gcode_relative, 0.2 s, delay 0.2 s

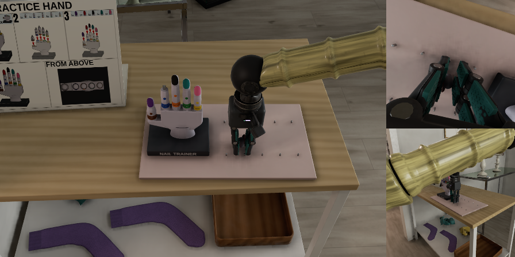R 735 -170 39, 1 0 -100, 43 90 0, 17. Camera 156 228 869, 61 -27 -74, -42 -91 -1

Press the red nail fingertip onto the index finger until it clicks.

G91 G1 X0.5 Y1.7 Z27.4 A0.0 B0.0 C-1.0 S0.4
